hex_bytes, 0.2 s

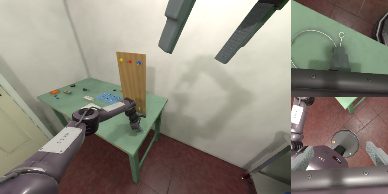R 80 17 150, -28 95 15, 89 20 40, 110. L -45 661 517, 30 95 -4, -14 1 -99, 0. Camera 676, 0 55 84, 100 0 0

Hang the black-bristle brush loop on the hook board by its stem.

8007FF8008008008000008058037C78147F47D9FFF
